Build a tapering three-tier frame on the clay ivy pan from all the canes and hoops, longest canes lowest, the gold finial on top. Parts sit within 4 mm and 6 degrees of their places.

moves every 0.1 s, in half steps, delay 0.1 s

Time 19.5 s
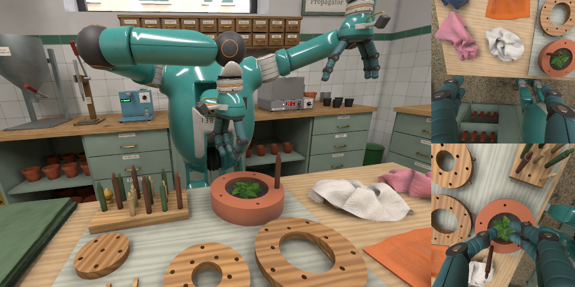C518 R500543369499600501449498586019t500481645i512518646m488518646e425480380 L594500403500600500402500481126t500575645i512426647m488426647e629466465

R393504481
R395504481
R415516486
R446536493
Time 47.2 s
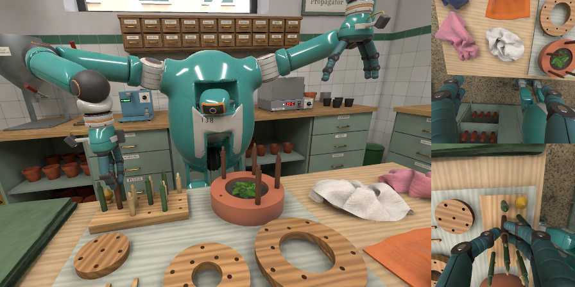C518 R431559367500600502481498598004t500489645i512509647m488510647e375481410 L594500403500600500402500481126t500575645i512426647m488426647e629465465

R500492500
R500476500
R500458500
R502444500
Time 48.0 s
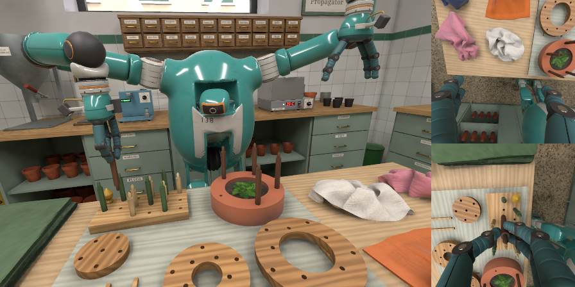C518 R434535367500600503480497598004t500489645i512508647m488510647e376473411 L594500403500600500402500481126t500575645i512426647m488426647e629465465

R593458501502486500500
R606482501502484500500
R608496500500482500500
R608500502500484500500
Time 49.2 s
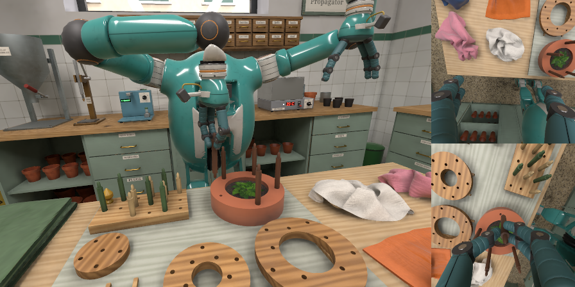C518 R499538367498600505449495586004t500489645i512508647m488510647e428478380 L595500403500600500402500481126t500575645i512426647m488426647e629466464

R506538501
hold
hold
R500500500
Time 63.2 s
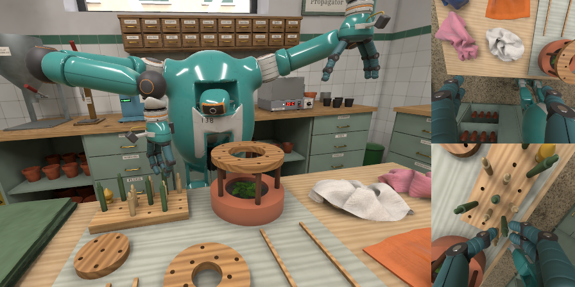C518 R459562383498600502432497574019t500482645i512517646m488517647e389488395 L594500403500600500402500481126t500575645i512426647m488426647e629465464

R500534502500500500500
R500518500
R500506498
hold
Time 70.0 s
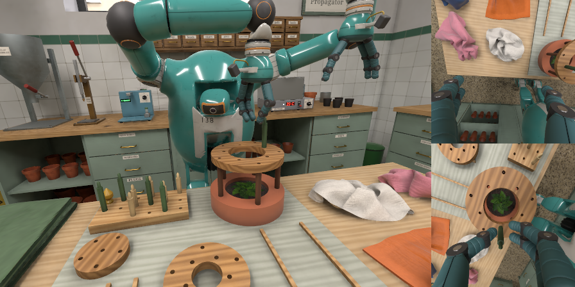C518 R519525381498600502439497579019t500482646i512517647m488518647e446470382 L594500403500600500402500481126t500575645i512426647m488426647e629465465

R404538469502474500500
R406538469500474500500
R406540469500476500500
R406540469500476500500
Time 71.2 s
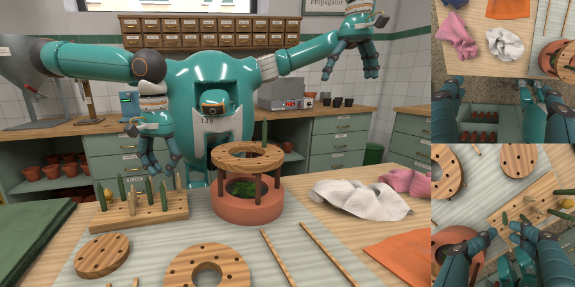C518 R462553363498600501408498540019t500482646i512518647m488518647e396484390 L594500403500600500402500481126t500575645i512426647m488426647e629466464

R500556500
R500548500
R500540500
R500524500
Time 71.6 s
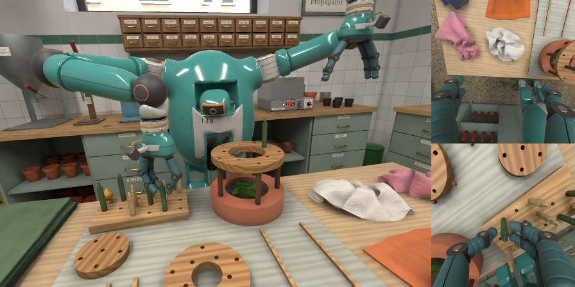C518 R462564363498600501408497540019t500482646i512518647m488518647e397490390 L594500403500600500402500481126t500575645i512426647m488426647e629466464

hold
hold
hold
R502498502
R503498504
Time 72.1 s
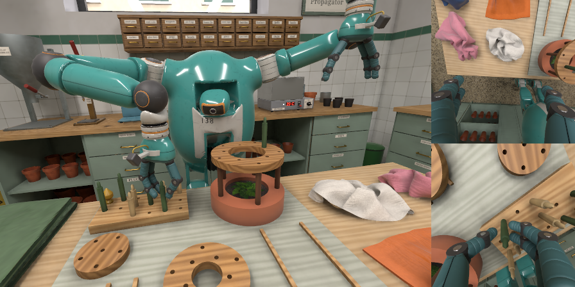C518 R462565363498600501408497540019t500482646i512518647m488518647e397490390 L594500403500600500402500481126t500575645i512426647m488426647e629466464

R502498502500498500500
hold
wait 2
Rt500505500i500495500m500494500
hold
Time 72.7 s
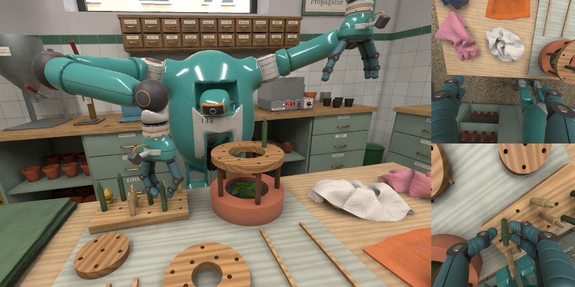C518 R463565363498600501408497539019t500482646i512517647m488518647e397490390 L594500403500600500402500481126t500575645i512426647m488426647e629466464

Rt500505500i500495500m500494500
Rt500505500i500495500m500494499
Rt500505500i500495500m500494500
Rt500505500i500495500m500494500
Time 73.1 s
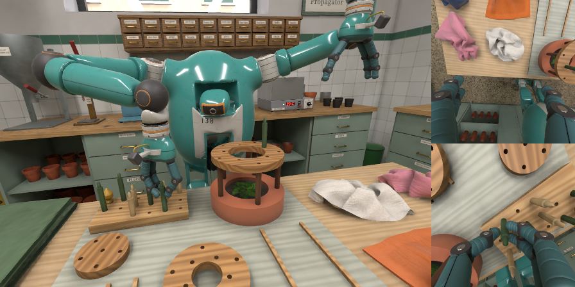C518 R463565363498600501408497539006t500488646i512512647m488511647e397490390 L594500403500600500402500481126t500575645i512426647m488426647e629466464

Rt500502499i500499499m500499499
Rt500504498i500497498m500498498
R500492500
R500476500t500505498i500495499m500496499
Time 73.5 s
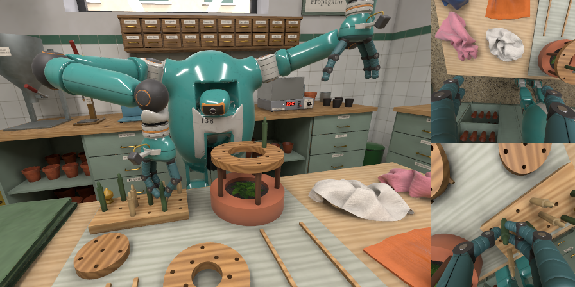C518 R463565364498600501408497539004t500489646i512511647m488509647e397490390 L594500403500600500402500481126t500575645i512426647m488426647e629466464

R500458500
R500444502e499466504
R502426500
R506406499
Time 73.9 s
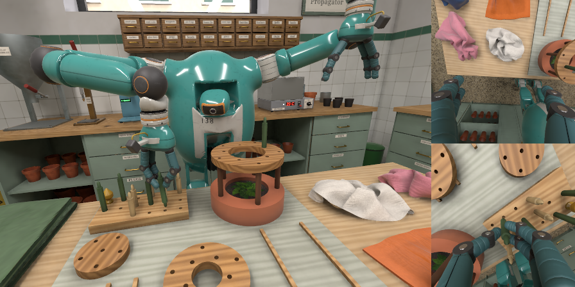C518 R463554364498600501408497539003t500489646i512511647m488508647e396483391 L594500403500600500402500481126t500575645i512426647m488426647e629466465

R522402500500502502500
R547408502500508502500
R574426504500514500500
R594448505502518500500
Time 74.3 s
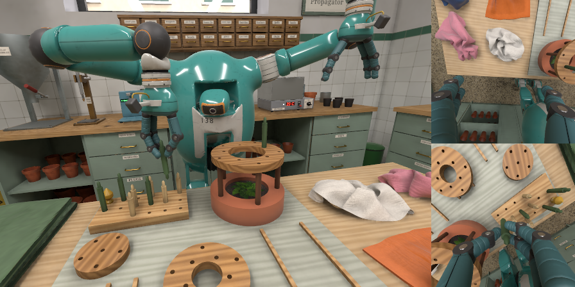C518 R470534364498600501410497543003t500489646i512511647m488508647e404475388 L594500403500600500402500481126t500575645i512426647m488426647e629466464

R605462507502520502500e594476468
R607468507500520502500
R607470507500520500500
R607470507500520500500
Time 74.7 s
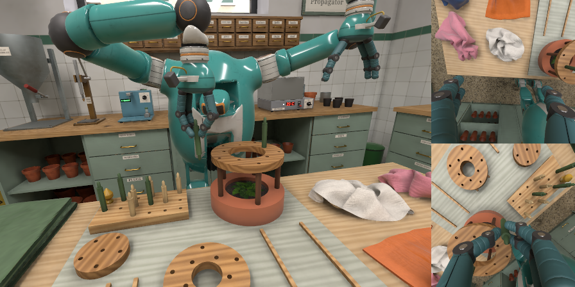C518 R493525365497600502417496556003t500489646i512511647m488508647e426471382 L594500403500600500402500481126t500575645i512426647m488426647e629466464

R607472507500518500500
R607472507500518500500
R603478507500520500500
R596488506500518500500
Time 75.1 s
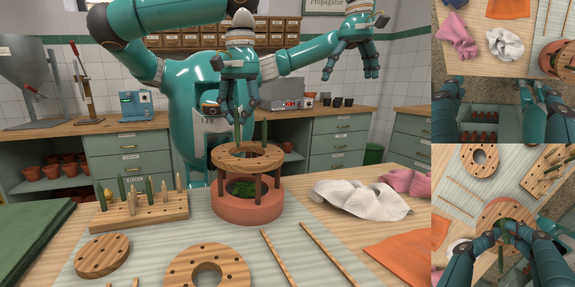C518 R517519367497600503426496568003t500489646i512511647m488508647e449468382 L594500403500600500402500481126t500575645i512426647m488426647e629466464

R574508504500514500500
R539528502
R510532500
R500518500
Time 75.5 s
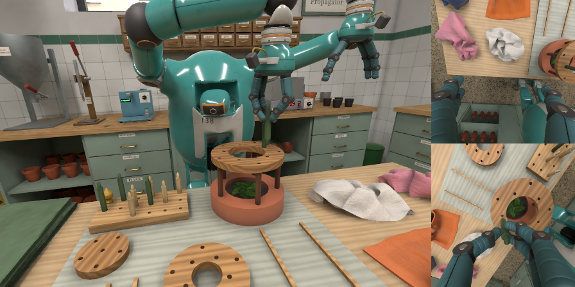C518 R530522368497600504432495573003t500489646i512511647m488508647e460470384 L595500403500600500402500481126t500575645i512426647m488426647e629466464

hold
R500500500500500498500
hold
hold
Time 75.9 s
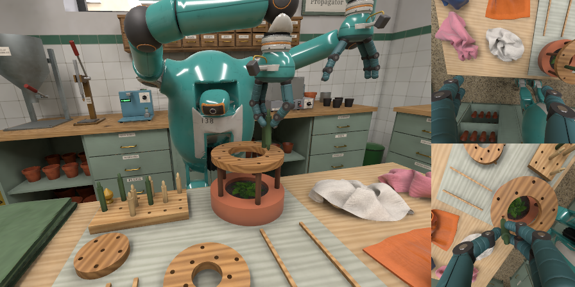C518 R530523368498600504432496573003t500489646i512511647m488508647e459470384 L594500403500600500402500481126t500575645i512426647m488426647e629466464

R500512500499500504500
R500522500497500507500
R500524502499500504500
R500524502
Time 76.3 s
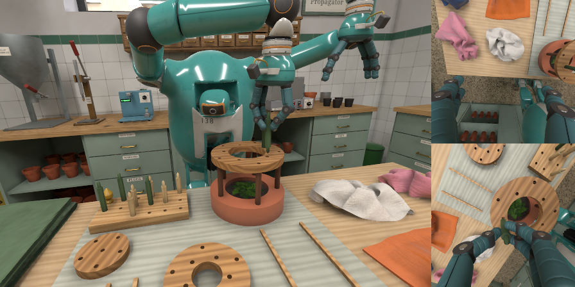C518 R530526368495600502432495573003t500489646i512511647m488508647e461472384 L594500403500600500402500481126t500575645i512426647m488426647e629466464

R500526500
R500524500
R500514500
R500506500
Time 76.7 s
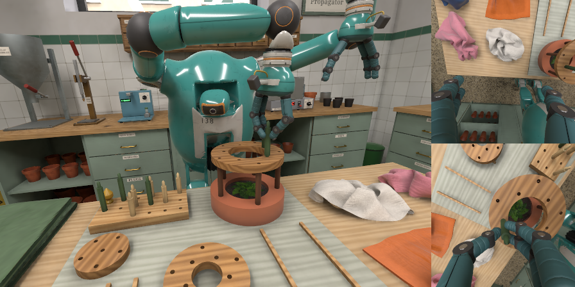C518 R530531368495600503432494573003t500489646i512511647m488508647e461474383 L594500403500600500402500481126t500575645i512426647m488426647e629466464

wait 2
Rt500502500i500497499m500499500
Rt500499500i500500501m500500501
Rt500498500i500502500m500502500
Rt500497500i500503500m500503500
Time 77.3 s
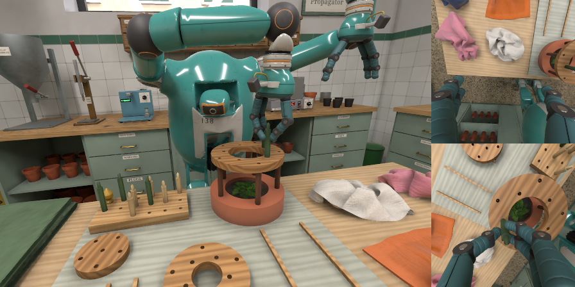C518 R530531368495600503432494573005t500488646i512511648m488509647e461474383 L594500403500600500402500481126t500575645i512426647m488426647e629466464

Rt500496499i500504499m500504499
Rt500494500i500507500m500509500
Ri500505500
Rt500497500i500503500m500505500
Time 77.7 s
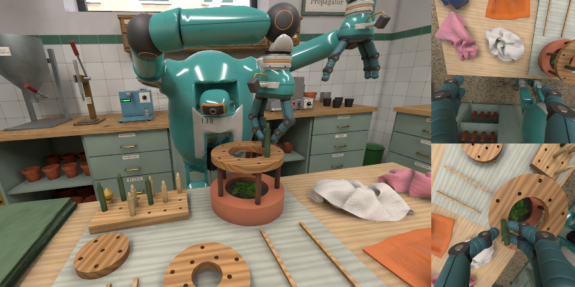C518 R530532368495600503432494573017t500482646i512517647m488516647e461474383 L594500403500600500402500482126t500575645i512426647m488426647e629466464

hold
hold
R500486500
R500464500
R486454500500502500500
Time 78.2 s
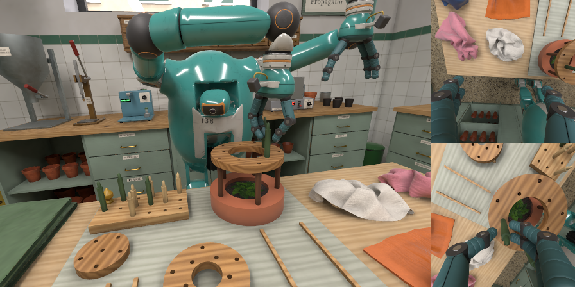C518 R530529368495600503432494573019t500481645i512518647m488517647e461472383 L594500403500600500402500481126t500575645i512426647m488426647e629466464

R460462501500508500500
R431486501500514500500
R409514503500518500500
R399532505500520500500
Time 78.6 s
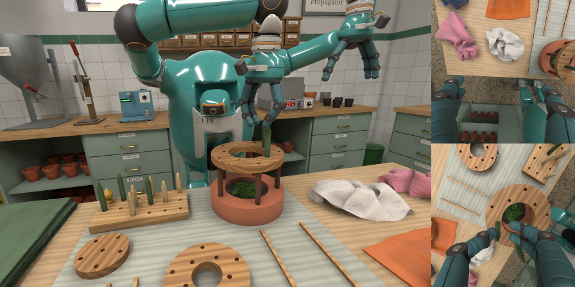C518 R519524368495600502438495578019t500481645i512518647m488517647e446470381 L595500403500600500402500481126t500575645i512426647m488426647e629466464

R397536505500520500500
R399536505500520498500e397506505
R399536503500522498500
R399534503502520500500
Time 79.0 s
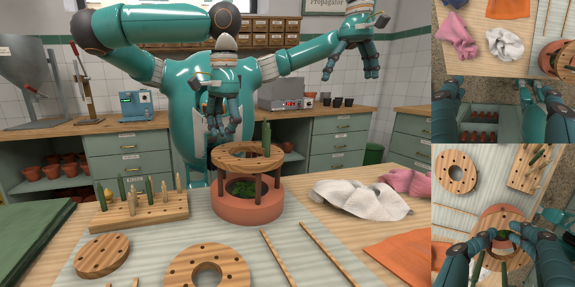C518 R496532369497600502451497587019t500481645i512518647m488517647e422472382 L594500403500600500402500481126t500575645i512426647m488426647e629466464

R399536503502520500500
R401536502500520500500
R399536505500520500500
R399536505500520500500
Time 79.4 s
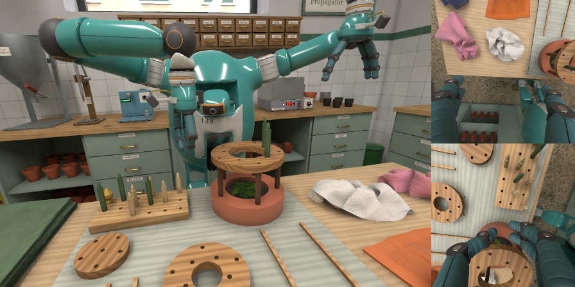C518 R474540370498600503465497594019t500481645i512518647m488517647e401475389 L594500403500600500402500481126t500575645i512426647m488426647e629466464

R399536503500520500500
R411540503500518498500
R434548503500514498500
R460554503500508500500e477512518
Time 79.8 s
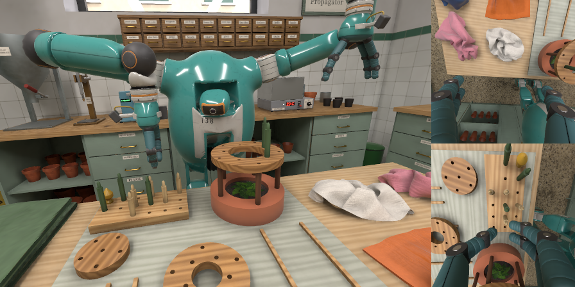C518 R453548371500600502479498598019t500481645i512518647m488517647e386478399 L594500403500600500402500481126t500575645i512426647m488426647e629466464

R484554501
R498550498
R502546500
R502532500
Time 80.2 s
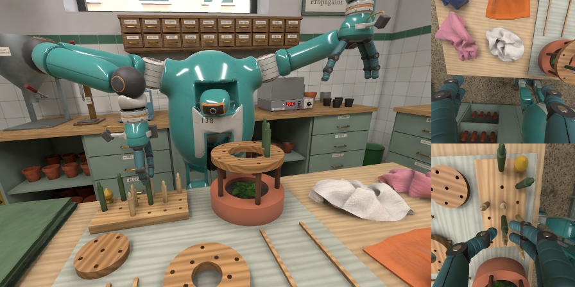C518 R450560371500600503481497598019t500481645i512518647m488517647e385482398 L595500403500600500402500481126t500575645i512426647m488426647e629466464

R500514500
hold
hold
hold
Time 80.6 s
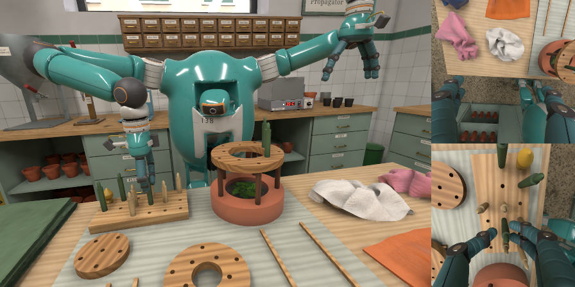C518 R450563371500600502481498598019t500481645i512518647m488517647e386483398 L594500403500600500402500481126t500575645i512426647m488426647e629466464

Rt500505500i500494499m500495500
hold
Rt500505500i500494500m500495500
Rt500505500i500495500m500495500
Rt500505500i500495500m500495500
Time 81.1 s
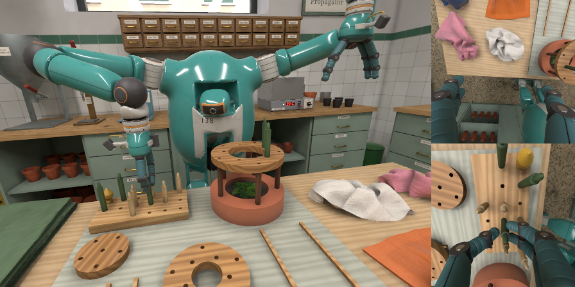C518 R450563371500600502481498598009t500486645i512512647m488513647e386483398 L594500403500600500402500481126t500575645i512426647m488426647e629466464

Rt500505500i500494500m500495500
Rt500501499i500499499m500498499
Rt500503498i500498499m500497498
hold
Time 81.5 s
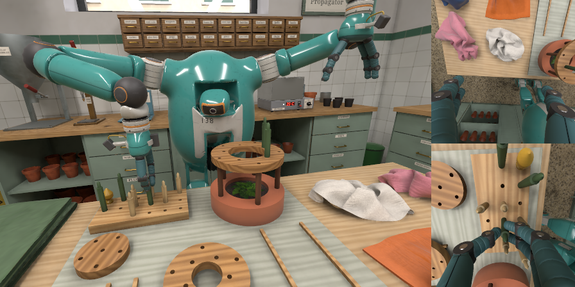C518 R450563371500600502481498598005t500488646i512509647m488511647e386483398 L594500403500600500402500481126t500575645i512426647m488426647e629466464

Rt500505498i500497499m500496498
R500492500t500505499m500496499
R500476500
R500458500
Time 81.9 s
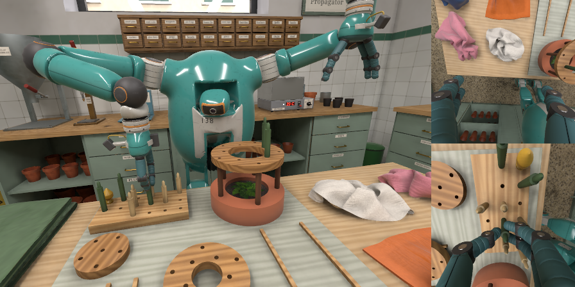C518 R450562371500600502481498598003t500489645i512509647m488511647e385482399 L594500403500600500402500481126t500575645i512426647m488426647e629466464

R500446500
R509432503
R521414507
R543412513500496502500e526460488
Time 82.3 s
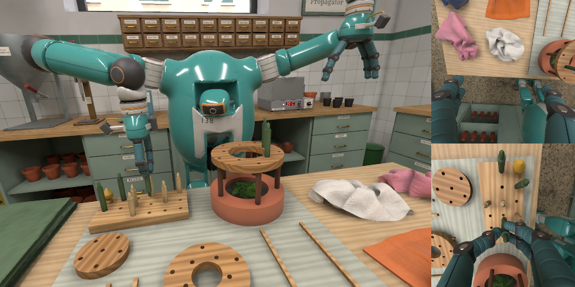C518 R452548371500600502481498598003t500490646i512509647m488511647e385476400 L594500403500600500402500481126t500575645i512426647m488426647e629466464

R566426521502490502500e546464472
R584442529502484502500
R590454532502484500500
R593460533502486500500
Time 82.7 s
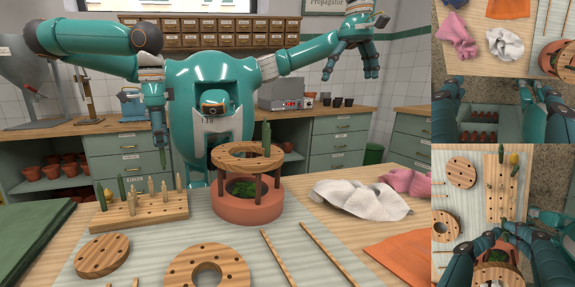C518 R467533377499600503473497596003t500490646i512509647m488511647e398470392 L594500403500600500402500481126t500575645i512426647m488426647e629466464

R595462533500486500500
R597462533500486500500
R597462533502486500500
R595462533502486500500e595474484
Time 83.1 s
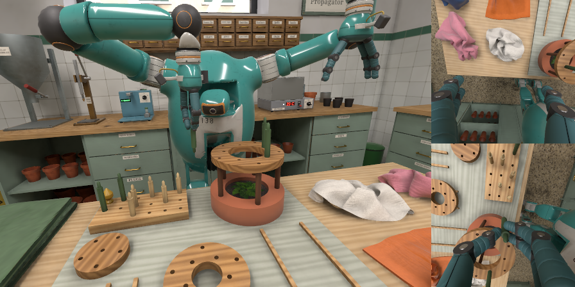C518 R488524384498600503463496593003t500490646i512509647m488511647e418466385 L594500403500600500402500481126t500575645i512426647m488426647e629466464

R595464533500484500500e596472492
R593470533500484500500
R588482532502486500500
R569500523502490498500
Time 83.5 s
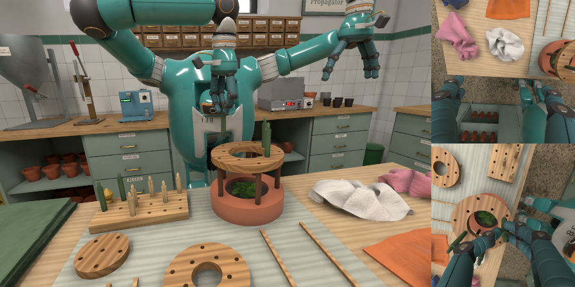C518 R509517391497600504452495588003t500490646i512509647m488511647e439461384 L594500403500600500402500481126t500575645i512426647m488426647e629465464

R535526513
R509532505
hold
hold
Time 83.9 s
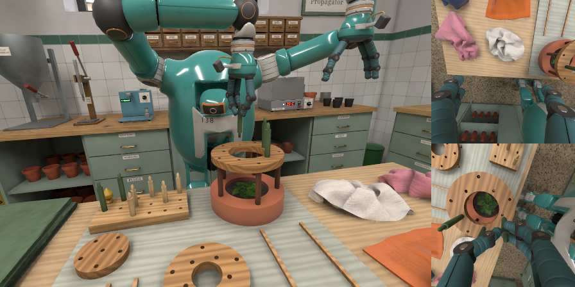C518 R516521394497600504449495586003t500490646i512509647m488511647e443463383 L594500403500600500402500481126t500575645i512426647m488426647e629465465

hold
hold
hold
R498512498498500498500
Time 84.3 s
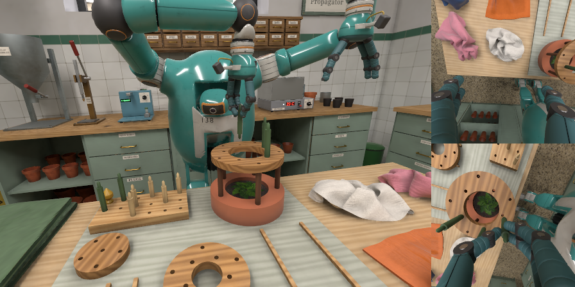C518 R516521394498600504449495586003t500490646i512509647m488511647e443463383 L594500403500600500402500481126t500575645i512426647m488426647e629465465

R495524497495500495500
R495526497
R498522498
R500524500
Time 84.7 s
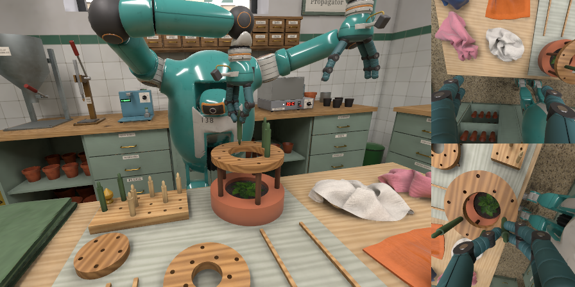C518 R515526393500600502449498586003t500490646i512509647m488511647e441466382 L594500403500600500402500481126t500575645i512426647m488426647e629465465

R500526502
R500516502
hold
hold
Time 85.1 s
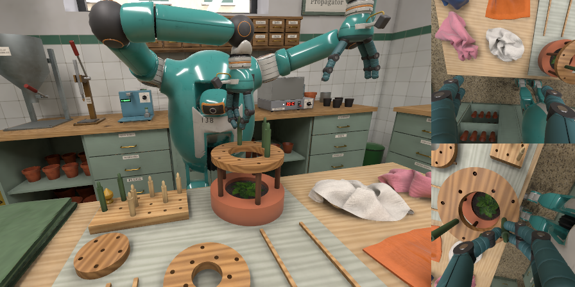C518 R515530393500600502449498586004t500489646i512509647m488511647e442467382 L594500403500600500402500481126t500575645i512426647m488426647e629465465

Rt500502499i500499500m500497499
Rt500501500i500499500m500499500
Rt500498500i500502500m500502500
Rt500497500i500503500m500503500
Rt500496500i500505500m500504500
Rt500493500i500508500m500507500
Ri500506500m500505500
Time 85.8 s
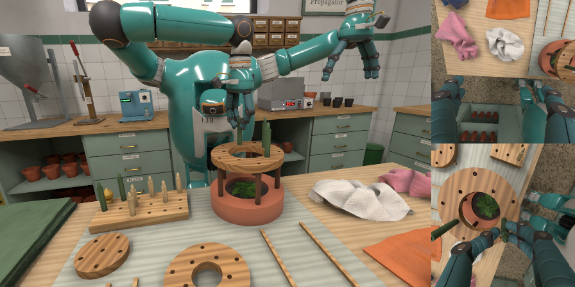C518 R515530393500600502449498586013t500485646i512514647m488515647e442468382 L594500403500600500402500481126t500575645i512426647m488426647e629465465

hold
hold
Rm500500499
R500488500
R500464500
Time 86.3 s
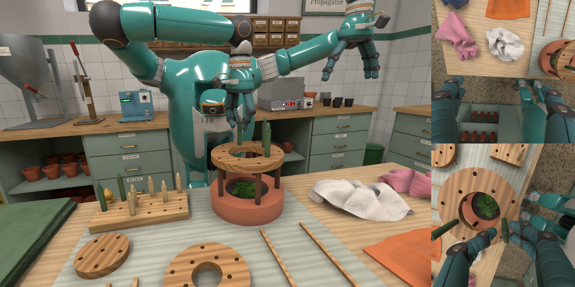C518 R515529393500600502449498586020t500481646i512518647m488518647e442467382 L594500403500600500402500481126t500575645i512426647m488426647e629465465

R481458495
R448476490
R418502485
R404520482
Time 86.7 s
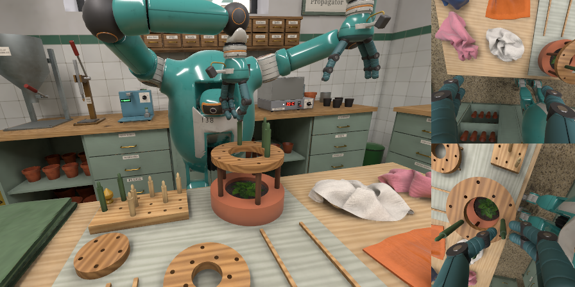C518 R508523392500600502449499586020t500481646i512518647m488518646e431465383 L595500403500600500402500481126t500575645i512426647m488426647e629465465

R399530480
R399534480e400514521
R400534482500500502500
R400534482
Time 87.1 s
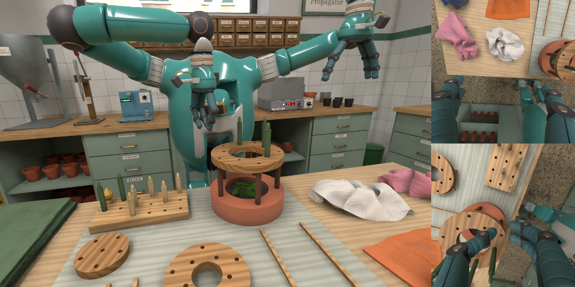C518 R485530387500600502449499586020t500481646i512518647m488518646e408469387 L594500403500600500402500481126t500575645i512426647m488426647e629466464

R399532480t500501500
R399532480
R399534480
R399534480
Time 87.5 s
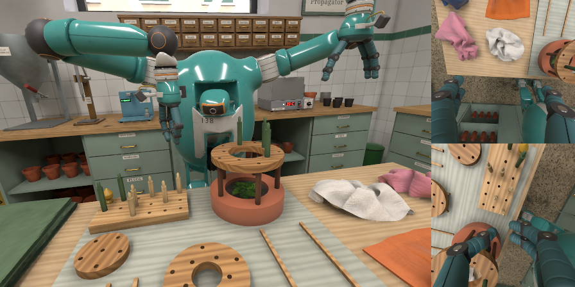C518 R463537383500600502449498586019t500482646i512518647m488518646e388473398 L594500403500600500402500482126t500575645i512426647m488426647e629466464

R399534480e434502564
R399534480
R404534482
R410538483500500502500
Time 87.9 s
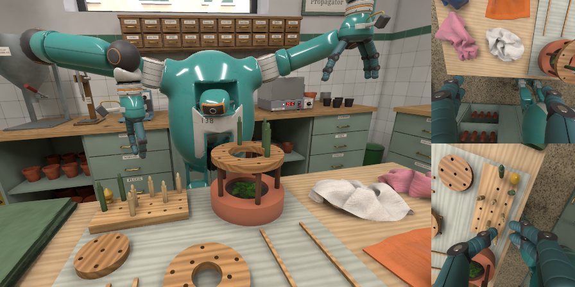C518 R440545379500600502449498586019t500482646i512518647m488518646e374474413 L594500403500600500402500481126t500575645i512426647m488426647e629466465

R433546487
R468554493
R494556499
R502556500
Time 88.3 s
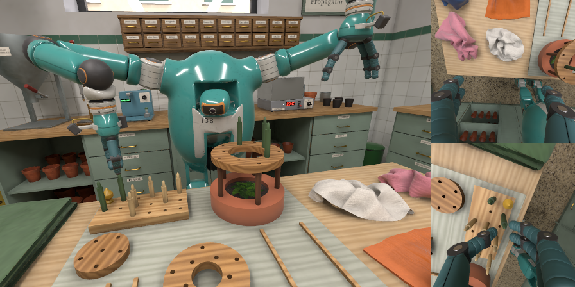C518 R429556377499600503449497586019t500482646i512518647m488518646e371477416 L594500403500600500402500481126t500575645i512426647m488426647e629466464

R500552500
R500546500
R502532502
R502514502
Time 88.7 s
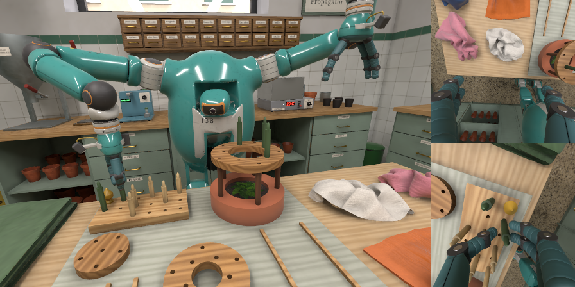C518 R429566377498600503449497586019t500482646i512518647m488518646e372481413 L594500403500600500402500481126t500575645i512426647m488426647e629466464

R500502500
hold
hold
Rt500506500i500494500m500496501
hold
